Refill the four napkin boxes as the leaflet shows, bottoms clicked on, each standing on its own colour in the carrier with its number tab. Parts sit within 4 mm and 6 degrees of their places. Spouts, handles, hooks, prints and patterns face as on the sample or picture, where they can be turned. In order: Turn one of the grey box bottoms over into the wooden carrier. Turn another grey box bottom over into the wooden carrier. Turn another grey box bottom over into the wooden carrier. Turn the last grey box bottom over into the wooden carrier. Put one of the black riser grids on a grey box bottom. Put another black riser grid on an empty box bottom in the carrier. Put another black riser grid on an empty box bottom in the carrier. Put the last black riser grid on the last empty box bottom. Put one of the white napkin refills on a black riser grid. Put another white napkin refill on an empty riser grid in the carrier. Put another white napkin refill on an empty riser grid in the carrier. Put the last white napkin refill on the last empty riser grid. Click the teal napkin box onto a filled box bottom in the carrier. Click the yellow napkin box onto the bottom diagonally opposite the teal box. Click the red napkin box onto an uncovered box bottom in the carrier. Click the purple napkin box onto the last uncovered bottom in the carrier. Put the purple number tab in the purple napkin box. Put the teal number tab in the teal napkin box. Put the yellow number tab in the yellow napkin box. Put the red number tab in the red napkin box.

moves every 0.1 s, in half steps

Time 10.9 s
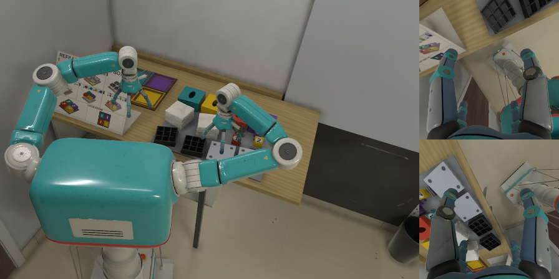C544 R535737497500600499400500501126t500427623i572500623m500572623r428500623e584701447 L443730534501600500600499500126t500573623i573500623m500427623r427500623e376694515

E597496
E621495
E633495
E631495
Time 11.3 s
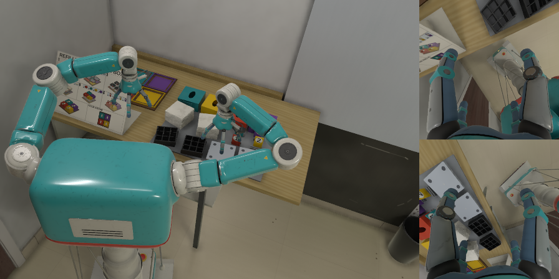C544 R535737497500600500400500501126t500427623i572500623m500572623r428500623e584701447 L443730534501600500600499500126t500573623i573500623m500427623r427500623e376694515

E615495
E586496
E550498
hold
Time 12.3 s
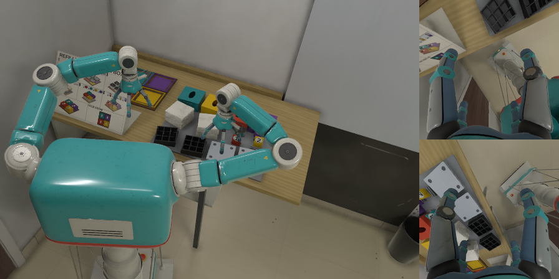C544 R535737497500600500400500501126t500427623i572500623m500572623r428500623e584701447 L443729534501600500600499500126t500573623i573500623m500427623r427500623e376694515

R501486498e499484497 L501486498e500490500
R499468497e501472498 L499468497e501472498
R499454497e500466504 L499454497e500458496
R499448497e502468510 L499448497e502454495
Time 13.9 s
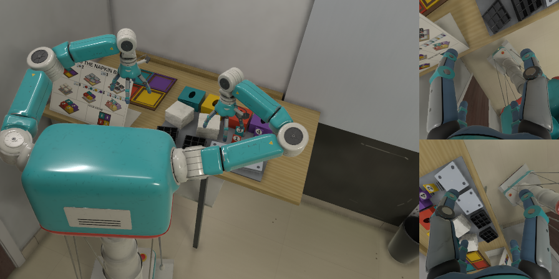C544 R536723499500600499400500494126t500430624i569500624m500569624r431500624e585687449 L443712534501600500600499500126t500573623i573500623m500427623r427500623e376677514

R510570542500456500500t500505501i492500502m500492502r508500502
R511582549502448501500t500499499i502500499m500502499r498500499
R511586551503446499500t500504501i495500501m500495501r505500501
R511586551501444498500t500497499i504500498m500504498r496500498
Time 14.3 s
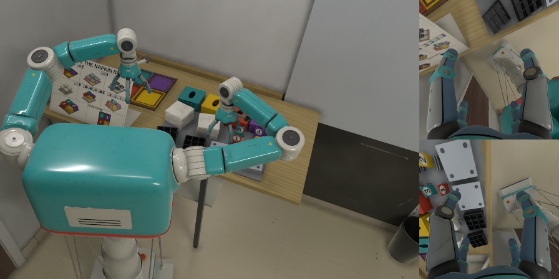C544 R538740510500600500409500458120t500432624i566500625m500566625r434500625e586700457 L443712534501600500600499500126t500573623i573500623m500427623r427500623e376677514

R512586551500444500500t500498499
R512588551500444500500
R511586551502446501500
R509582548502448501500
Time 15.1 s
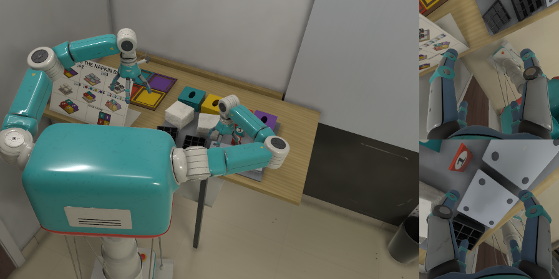C544 R543773530500600500460500409125t500430623i569500623m500569623r431500623e581722469 L443712534501600500600499500126t500573623i573500623m500427623r427500623e376677514

hold
hold
hold
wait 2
R499494497
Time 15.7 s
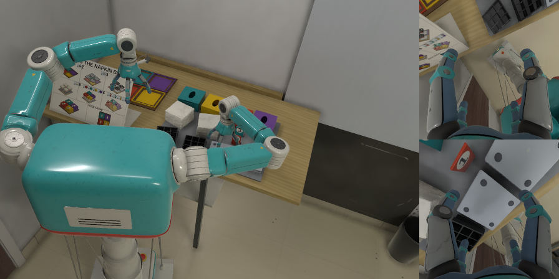C544 R543774530500600500461500408125t500430623i569500623m500569623r431500623e581722469 L443712534501600500600499500126t500573623i573500623m500427623r427500623e376677514

hold
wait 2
R500500500
R500504504
R499508506502498501500
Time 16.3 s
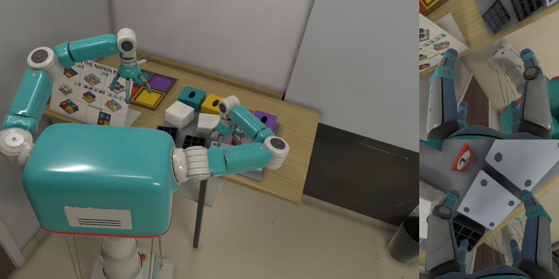C544 R543774531500600500461500408125t500430623i569500623m500569623r431500623e581723469 L443712534501600500600499500126t500573623i573500623m500427623r427500623e376677514

R500514504
R500530500
R500540500
R500536500
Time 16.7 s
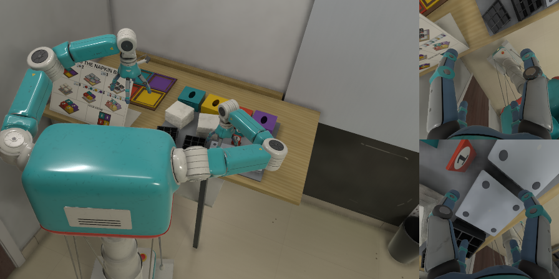C544 R543781532499600501462501408125t500430623i569500623m500569623r431500623e580726469 L443712534501600500600499500126t500573623i573500623m500427623r427500623e376677514

R499526497
R499512497
hold
R501496498
hold
Rt500498500i502500500m500502500r498500500
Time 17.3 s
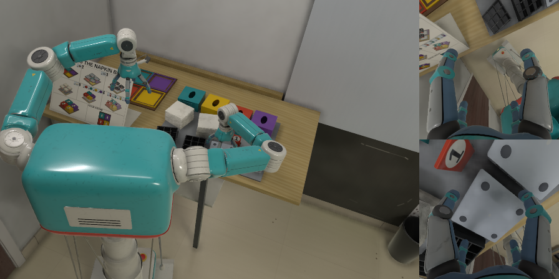C544 R543785531499600501462501408126t500429623i571500623m500571623r429500623e579728469 L443712534501600500600499500126t500573623i573500623m500427623r427500623e376677514

hold
R501498498
R501500498
R500502500498502499500
R500506500
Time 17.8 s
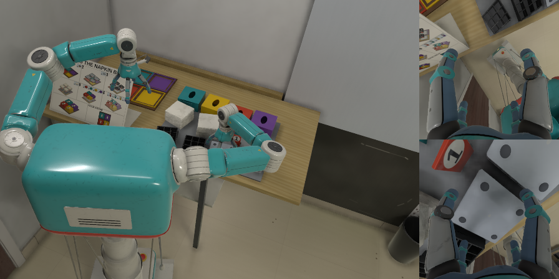C544 R543785532500600500461500408126t500428623i571500623m500571623r429500623e579728469 L443712534501600500600499500126t500573623i573500623m500427623r427500623e376677514

R501510498
R499518497
R499524497
R501520498
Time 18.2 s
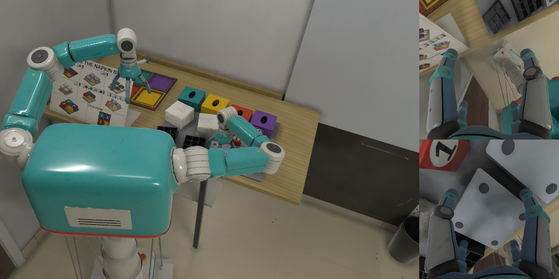C544 R543790531500600500461500408126t500428623i571500623m500571623r429500623e579730469 L443712534501600500600499500126t500573623i573500623m500427623r427500623e376677514

R501510498
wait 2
R500498500
hold
Rt500505500i495500500m500495500r505500500
R499498497t500506500
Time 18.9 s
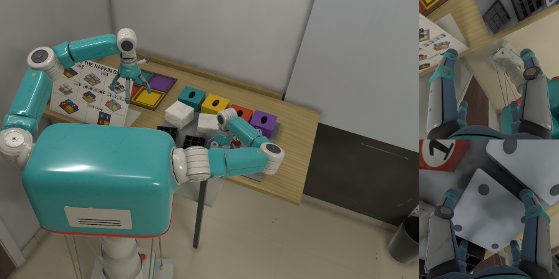C544 R543791532500600500461500408126t500430623i570500623m500570623r430500623e578731469 L443712534501600500600499500126t500573623i573500623m500427623r427500623e376677514

Rt500505500i495500500m500495500r505500500
Rt500501500i499500500m500499500r505500500
R501498498t500498500r505500500
Rt500501501i495500501m500495501r503500501
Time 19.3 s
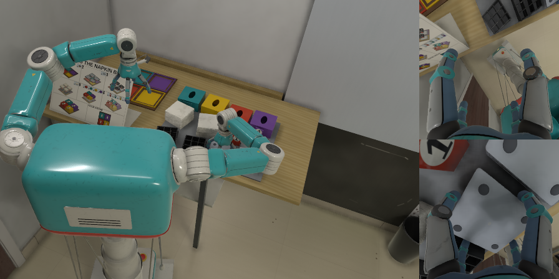C544 R543791531500600500461500408122t500432623i568500623m500568623r435500623e578731469 L443712534501600500600499500126t500573623i573500623m500427623r427500623e376677514

Rt500506502i489500503m500489503r509500503
Rt500509502i486500503m500486503r512500503
hold
R500498500
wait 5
R499500497
hold
hold
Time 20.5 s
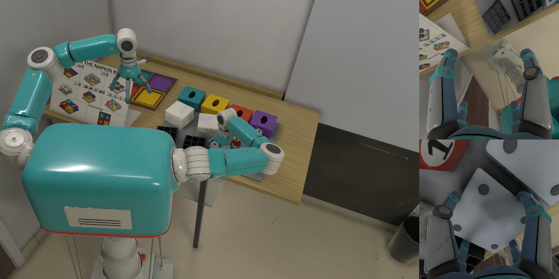C544 R543791532500600500461500408119t500433624i566500623m500566623r436500624e578731469 L443712534501600500600499500126t500573623i573500623m500427623r427500623e376677514

R501488498 L502502501499498493500
R499474497 L503508503499494482500
R497446501 L504516506500488471500
R493424501500500504500 L507522510499484462500
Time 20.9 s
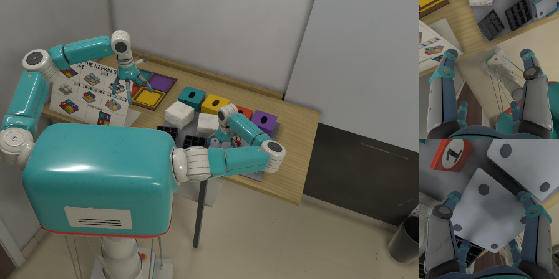C544 R543783532499600500461500408119t500433624i566500623m500566623r436500624e579728469 L444715535517599500598483507126t500573623i573500623m500427623r427500623e371680515

R480420506496500514500 L509526510498484455500
R465426511492500523500 L510528511498482451500
R442440518487498536500 L512530512498482449500
R428454521482498545500 L510530511498482451500
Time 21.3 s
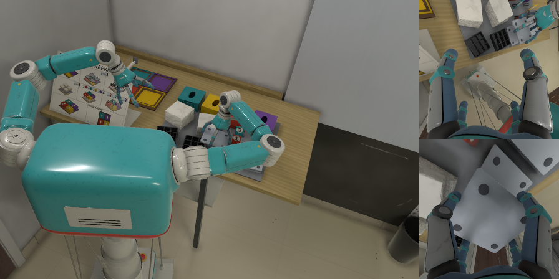C544 R532769535478597492463484408119t500434624i566500623m500566623r436500624e578725474 L448722538551586503584449520126t500573623i573500623m500427623r427500623e356694516

R422458523483500549500 L510530511498482451500
R421460524483500549500 L513530510498482451500
R421462524483500549500 L513530510498482451500
R422462523483500549500 L512528512498482451500
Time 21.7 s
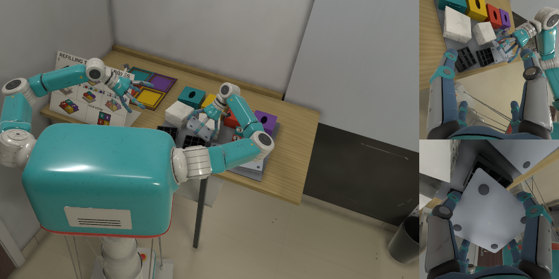C544 R514761540444580480474460412119t500433624i566500623m500566623r436500624e570730483 L451728542578562511556423531126t500573623i573500623m500427623r427500623e345712514

R422462523483500549500 L512530512498482451500
R420462522483500549500 L513530510498482451500
R420464522483500547500 L514528508498482451500
R420464522483500547500e440538532 L514528508499482452500
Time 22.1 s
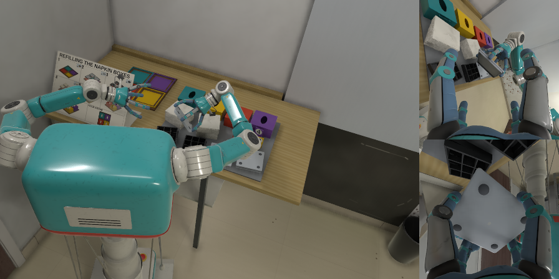C544 R496752545419551471493442419119t500433624i566500623m500566623r436500624e559737491 L454735545593530522520410538126t500573623i573500623m500427623r427500623e339732507

R420464522481500548500 L514530508499482452500
R420464522481500548500 L511526509500484456500
R423466521483500547500 L509518508498488469500
R428468519486502542500 L507512503498492479500
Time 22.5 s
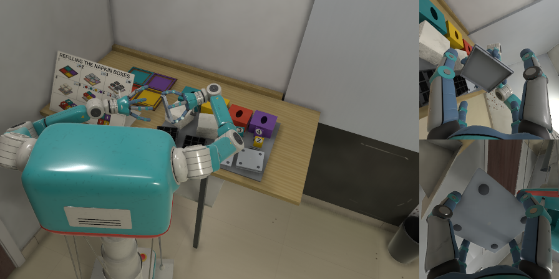C544 R479744550407514466516433428119t500433624i566500623m500566623r436500624e545744498 L456740547595503532490409539126t500573623i573500623m500427623r427500623e342751498

R446474513488502532500 L504504500500496489500
R464482506493500521500 L501500498
R484490502498500510500m499488502 L499498497500500500500
R496496500m499488502
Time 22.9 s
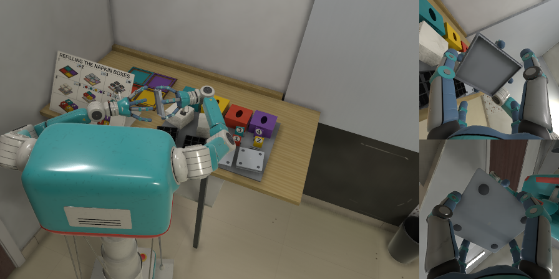C544 R472741552406500466525433431119t500433624i566500623m500566623r436500624e537747500 L456741547594500533486409539126t500573623i573500623m500427623r427500623e343753496

Rm499488503r511501502
Rm499488503
Rm499488502
Rm498488502
Rm498488502 L502496496
Ri487501502m498488502 L502494496
Ri487501502m498488502
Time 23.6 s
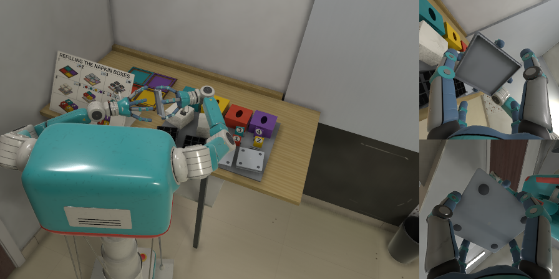C544 R472741552406500466525433431119t500433624i566500623m500566623r436500624e537747500 L457740547594500533486409539126t500573623i573500623m500427623r427500623e344754496

Ri487501502m498488502
Rm498488503r511501502
Rm498488503r511501502
Rm498488503r511501502 L504498500
Rm498488502r511501502 L514502504
Rm498488502r511501502 L524504510499498497500
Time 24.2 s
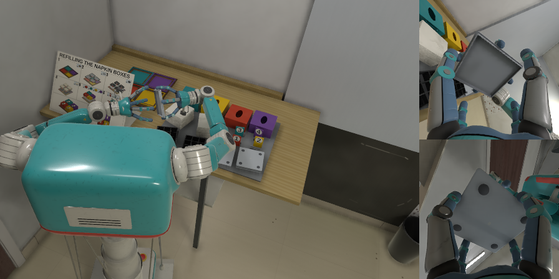C544 R472741552406501466525433431119t500433624i566500623m500566624r436500624e537747500 L458741548594500533486409539126t500573623i573500623m500427623r427500623e345754497

Ri487501503m498488502r511501502 L535504515
Ri487501503m498488502r511501502 L539504515
Rm498488502r511501502 L536500512
Rm498488502r511501502 L525498509
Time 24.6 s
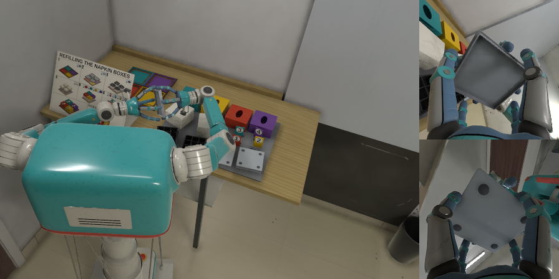C544 R472741552406501466525433431119t500433624i566500623m500566624r436500624e537747500 L466742551594499534485409539126t500573623i573500623m500427623r427500623e353754499

Ri487501502m498488502r511501502 L515498505
Ri487501502m498488502r511501502 L508498501
Ri487501502m498488502r511501502
Rm498488502
Rm498488502
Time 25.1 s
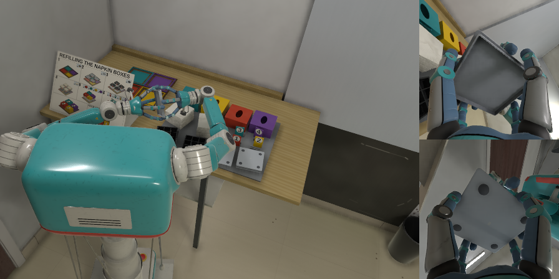C544 R472741552406501466525433431119t500433624i566500623m500566623r436500624e537747500 L468742552594499534485409539126t500573623i573500623m500427623r427500623e355754500

Rm498488502
Rt499507502m498488503r511501502 Lt500495500i495500500m500505500r505500500
Rt499507502m498488503r511501502
Rm498488503r511501502 Lt500495500i495500500m500505500r505500500
Rm498488502r511501502 Lt500496500i496500500m500504500r504500500
Rm498488502r511501502 Li495500500m500504500r499500500
Rm498488502r511501502 Lt500499500i499500500m500501500r501500500
Rm498488502 Lt500498501i494500502m500506502r508500502
Rm498488502r511501502 Lt500494502i488500503m500512503r515500503
Rm498488502
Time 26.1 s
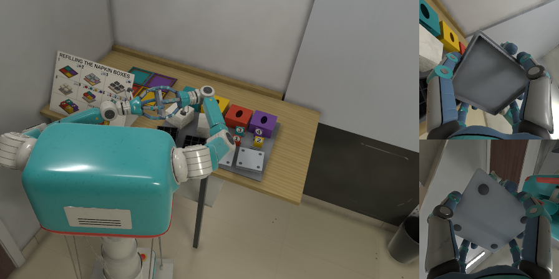C544 R472741552406500466525433430119t500433624i566500623m500566624r436500624e537747500 L468742552594499534485409539118t500566624i566500623m500435624r433500623e355754500

Rt499508502m497488502
Rt499508502m497488502
Rt499508502m497488502
Rt499508501i488501502m497488502
Rt500504501i494500501m499494501r505500501 L501496498501500498500
Rt500499500i500500501m500500501r500500501
Rt500498500i501500500m500501500r499500500
Rt500497500i502500500m500502500r498500500
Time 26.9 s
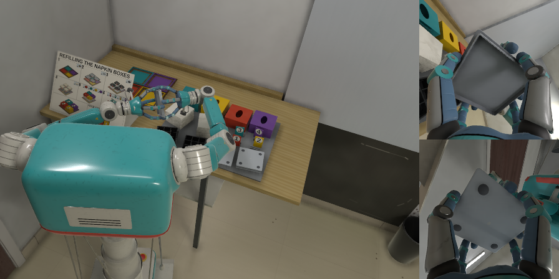C544 R472741552406501466525433430122t500431624i568500623m500567623r434500624e537747500 L468742552594498534484409539118t500566624i566500623m500435624r433500623e355754500

R509498500t500497500i503500500m500503500r497500500 L497496497
R522498505t500497500i505500500m500504500r494500500 L488498493
R541496511t500498500m500504500 L473496488499498502500
R559496515502500496500 L455494482498498505500
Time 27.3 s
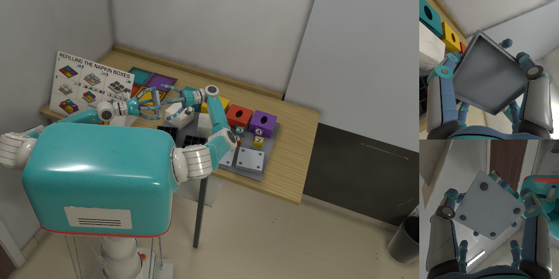C544 R479741555406501466525433430126t500428623i573500623m500572623r428500623e538745501 L464742551594500535485410540118t500566624i566500623m500435624r434500623e353755498

R562496508505500485500 L437490479492498514500e451506478
R550494496509500474500 L424484480487496525500e441490485
R536492483513500464500 L416478478483494534500e436470496
R528492475517500457500 L411474478478492540500e432444510
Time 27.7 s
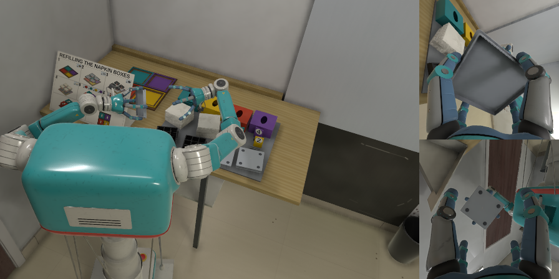C544 R489741553409524467509434425126t500427623i573500623m500573623r427500624e546739500 L446739546590523537502413550118t500566624i566500623m500435624r434500623e340753495

R524494471517498453500 L410474480477492542500
R519492471517500453500 L410474482476494544500
R519492471518500455500 L410474482475494546500
R520492469518500455500 L410474480476494544500
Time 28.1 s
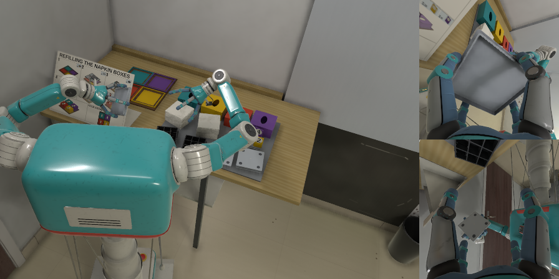C544 R494741547424559472488445417126t500427623i573500623m500573623r428500624e556731497 L426735542574558534525429565118t500566624i566500623m500435624r434500623e327735498

R520492469518500453500e529466489 L410476480476492544500i489501502r512501502
R517492471517500453500 L410474482475492546500i489501502r512501502
R517494471516500454500 L410474482474494543500i488501502r512501502
R519494471518498455500 L411476483474494543500i488501502r512501502
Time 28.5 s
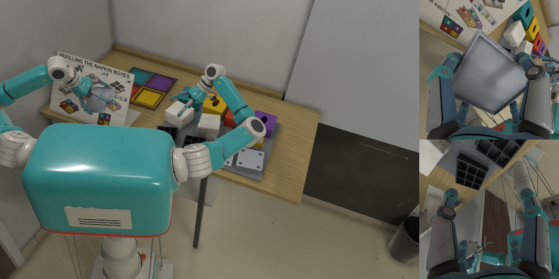C544 R499741541450585482471464411126t500427623i573500623m500573623r428500624e562723495 L405730538549584524541454579118t500566624i566500623m500435624r434500623e320717498

R518494469517498453500 L412476481475492546500i488501503r512501503
R516494468517500453500e514442498 L412476481475492546500i489501503r512501503
R516494470518500455500e512434499 L413478484476492544500i489502502r512502503
R517494472517500457500e507436499 L416478483480494541500i488502502r512502502e490434487
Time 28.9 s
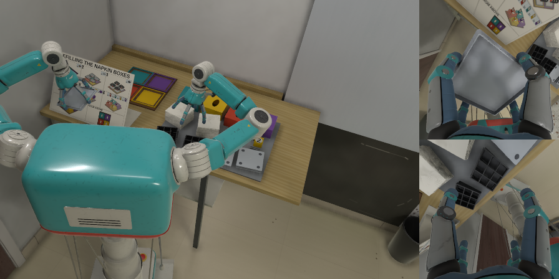C544 R503741535483598494463488408126t500427623i573500623m500573623r428500624e565711494 L385726534517598509547484587118t500566624i566500624m500435624r433500623e318703498

R512496477513500464500e502446501 L430482485483496534500i488502502r512502502e490428483
R510494483509500475500e497462501 L450484489487496525500i489502502r512502502e497444488
R507496490505500485500e497480501 L474490495492496514500i489502502r512502502e501466494
L490496498i489502502r512502502
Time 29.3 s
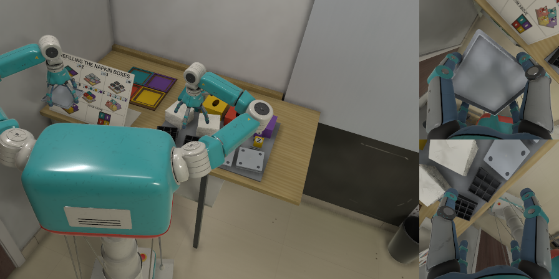C544 R506741532500600500461500408126t500427623i573500623m500573623r428500624e565702494 L375724532501600500545499589118t500566624i566500624m500435624r434500623e316691495

R499498497 L499498497499500502500i488502502r512502503
Li488502502m499510502r512502503
Li489502502r512502503
Li489502502r513502502
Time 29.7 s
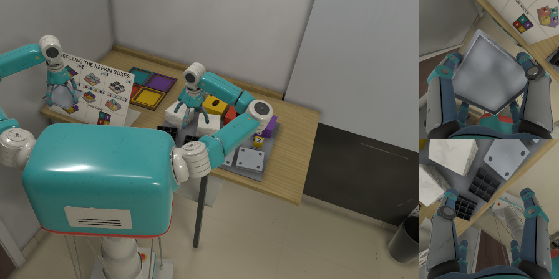C544 R506741532500600500461500408126t500427623i573500623m500573623r428500624e565702495 L375724532500600500546500589118t500566624i566500624m500435624r433500623e317691495

Li489502502r513502502 B501500499
Li489502502r512502502 B508500492
Li488502503r512502503 B521500479
R502500505 Li488502503r512502503 B535499463
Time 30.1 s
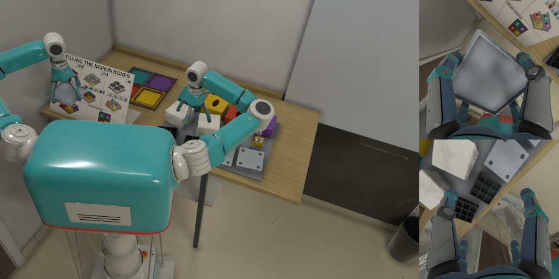C544 R509740535500600500458500409126t500427623i573500623m500573623r428500624e567702496 L379724540500600501549499587118t500566624i566500624m500435624r433500623e318691502

Li488502503r512502503 B547498451
R503500503 L502500505i489502502r513502502 B554497444
L501498503t500494501i489502502r513502502 B556496445
Li489502502r512502502 B553494453
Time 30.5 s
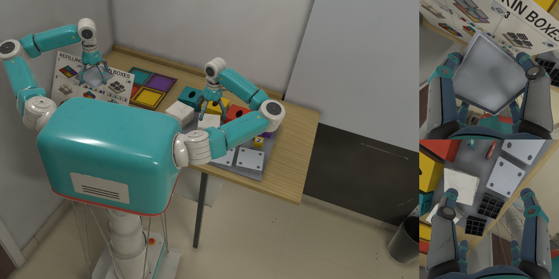C544 R528741545500600500442500418126t500427623i573500623m500573623r428500624e577702496 L401724574500600500564500577117t500566624i566500624m500435624r434500623e333691545

R500498498 Li488502502r512502502 B546493466
Li488502502r512502503 B534492485
R497496496 L495494493i489502502r512502503 B520490504
Li489502502m499509502r513502503 B506489516
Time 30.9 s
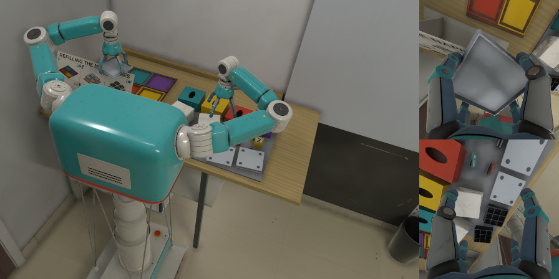C544 R538741551499600499436499424126t500427623i573500623m500573623r428500624e583702495 L413724590500600499570500571117t500566624i566500624m500435624r433500624e347691572

Li489502502r513502503 B498489509
Li489502502r513502502 B495491485
R502498500 Li489502502r513502502 B493491466
R504498499 L506498501i489502502r513502502 B490491452
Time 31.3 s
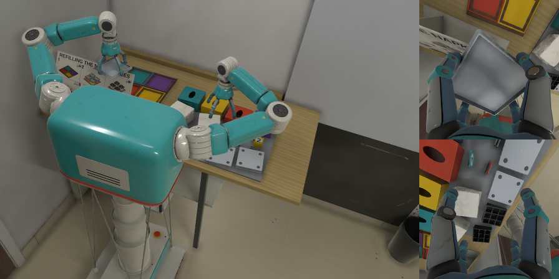C544 R539741546499600500434499425126t500427623i573500623m500573623r428500624e582702494 L415724589500600500572500570118t500566624i566500624m500435624r434500623e346691571

Li488502502r512502502 B488490442
R498496494 Li488502502r512502502 B487489432
L502498498500502500500i489502502r512502503 B485488422
R502500500 Li489502503r513502503 B484487413
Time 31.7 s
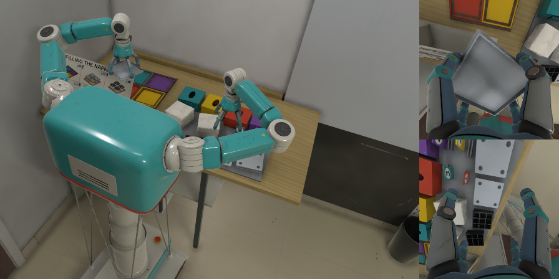C544 R545741526499600500423499436126t500427623i573500623m500573623r428500624e581702470 L430724587500600500582500557118t500566624i566500624m500435624r433500623e358691580

Li489503503r513503503 B484486403
Li489503503r513503503 B483484398
R502498500 L502498500i488503502r512503503 B483482396
Li488503502r512503503 B484480394
